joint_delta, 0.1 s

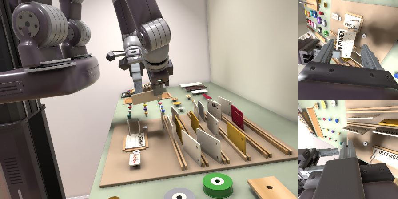R joints 14 7 59 98 63 47 -75, 345 -110 143, 2 67 -75, 8 -75 -66, 2. L joints -19 5 54 112 100 43 -78, 287 -51 159, -1 -71 -70, 1 70 -71, 70. Torso joints 747. Base. Camera 275 -832 292, 5 97 -23, 99 -9 -12

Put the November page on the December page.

R506499513515529518507498 L486509509487520499491500 B500500500
